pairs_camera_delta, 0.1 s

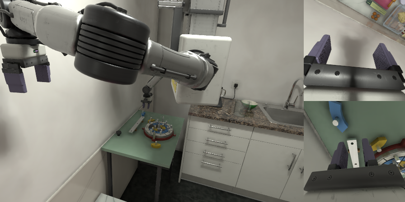R -54 55 1617, -6 93 36, 97 13 -18, 34. L -335 -52 480, -6 93 36, -3 36 -93, 94. Base. Camera 1572, 6 -93 -36

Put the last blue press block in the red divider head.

R: position x=-21 y=-2 z=+32 rotation rx=+0.4 ry=-2.4 rz=-1.1 | L: position x=+0 y=+0 z=+0 | base forward=+0 left=+0 turn_left=+0.0
